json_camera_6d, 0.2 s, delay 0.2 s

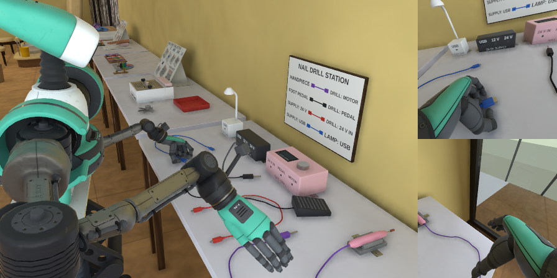R 122 223 748, 35 72 61, 62 31 -72, 96, tips 15 -12 123, 21 106 124, 4 106 125, -13 107 122, -28 104 102. L -103 97 1466, 31 95 9, -74 30 -61, 19, tips 17 -23 106, 17 -71 108, 6 -44 74, -10 -40 66, -21 -39 60. Base. Camera 686, -1 -91 -41
{"right": {"position": [0.122, 0.223, 0.748], "rotation": [0.707, -0.624, 0.331, 0.615, 0.313, -0.723], "gripper": 0.096, "thumb": [0.015, -0.012, 0.123], "index": [0.021, 0.106, 0.124], "middle": [0.004, 0.106, 0.125], "ring": [-0.013, 0.107, 0.122], "little": [-0.028, 0.104, 0.102]}, "left": {"position": [-0.103, 0.097, 1.466], "rotation": [0.601, -0.120, -0.790, -0.737, 0.298, -0.607], "gripper": 0.019, "thumb": [0.017, -0.023, 0.106], "index": [0.017, -0.071, 0.108], "middle": [0.006, -0.044, 0.074], "ring": [-0.010, -0.040, 0.066], "little": [-0.021, -0.039, 0.060]}, "base": [0.000, 0.000, 0.000]}

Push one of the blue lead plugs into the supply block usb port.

{"right": {"position": [0.123, 0.223, 0.748], "rotation": [0.708, -0.624, 0.332, 0.615, 0.313, -0.723], "gripper": 0.096, "thumb": [0.015, -0.012, 0.123], "index": [0.021, 0.106, 0.124], "middle": [0.004, 0.106, 0.125], "ring": [-0.013, 0.107, 0.122], "little": [-0.028, 0.104, 0.102]}, "left": {"position": [-0.103, 0.095, 1.465], "rotation": [0.602, -0.120, -0.789, -0.737, 0.297, -0.607], "gripper": 0.011, "thumb": [0.017, -0.028, 0.107], "index": [0.017, -0.063, 0.108], "middle": [0.006, -0.044, 0.075], "ring": [-0.010, -0.041, 0.066], "little": [-0.021, -0.039, 0.060]}, "base": [0.000, 0.000, 0.000]}
